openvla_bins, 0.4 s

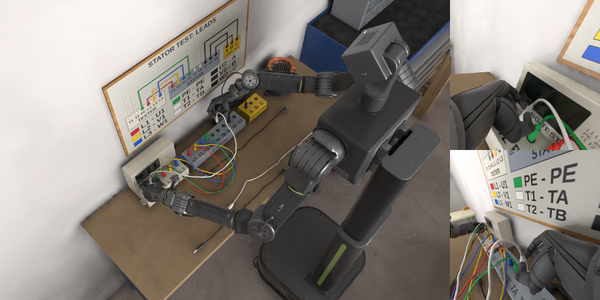R -34 -119 1713, -19 96 22, -97 -22 13, 2, tips 15 28 91, 15 48 92, 5 37 53, -8 36 47, -18 35 43. L -280 113 1647, -24 -45 86, 96 -24 15, 3, tips 14 -27 90, 15 -47 92, 6 -38 52, -9 -37 47, -19 -35 43. Base. Camera 2383, 1 -53 -85

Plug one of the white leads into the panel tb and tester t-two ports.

128 128 128 128 128 128 0 128 128 128 128 128 128 128 128 128 128 128 128 128 128 128 128 128 128 128 128 128 2 128 125 126 129 131 126 128 128 128 128 128 128 128 128 128 128 128 128
